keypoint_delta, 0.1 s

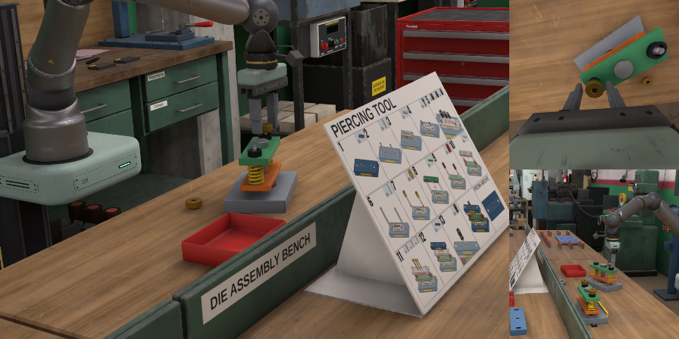R 0 416 1697, 0 100 0, -59 0 -80, 44. Base. Camera 552, -2 29 96, 100 5 0

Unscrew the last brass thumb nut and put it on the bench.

R500500499520499479481500525
